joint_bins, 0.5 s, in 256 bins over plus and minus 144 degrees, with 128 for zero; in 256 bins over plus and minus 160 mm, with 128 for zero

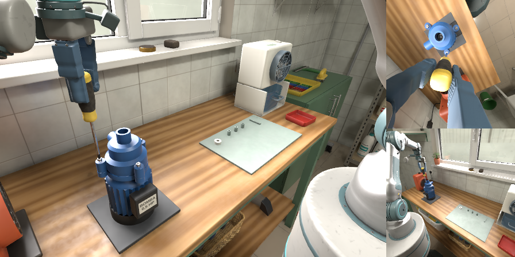R joints -61 30 75 0 74 -4, 328 540 368, 1 1 -100, -91 42 -1, 29. Torso joints 271. Base. Camera -127 487 539, 81 -31 -50, -35 -94 3

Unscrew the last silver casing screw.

128 127 129 128 127 110 0 128 128 128 128
